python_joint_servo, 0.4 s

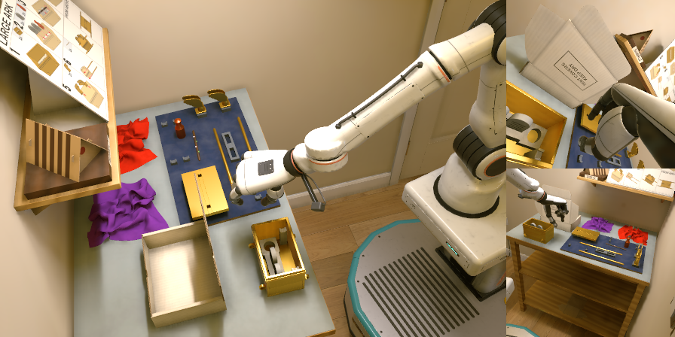R joints 11 4 122 -74 27 57, 610 -198 137, 3 -31 -95, 91 -39 16, 25, tips 21 34 176, 21 99 178, 9 61 105, -14 57 93, -30 55 84. Torso joints 459. Camera 885 507 1136, -25 -61 -76, -89 44 -6
arm.servo_j([0.200, 0.074, 2.123, -1.291, 0.471, 1.001])
arm.gripper.move(0.025)
arm.move_thumb(0.021, 0.034, 0.176)
arm.move_index(0.021, 0.099, 0.178)
arm.move_middle(0.009, 0.061, 0.105)
arm.move_ring(-0.014, 0.057, 0.093)
arm.move_little(-0.030, 0.055, 0.084)
torso.move(0.459)

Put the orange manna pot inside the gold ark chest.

arm.servo_j([0.397, 0.161, 2.013, -1.169, 0.385, 0.945])
arm.move_thumb(0.022, 0.034, 0.177)
arm.move_index(0.021, 0.098, 0.178)
arm.move_middle(0.009, 0.062, 0.106)
arm.move_ring(-0.014, 0.058, 0.093)
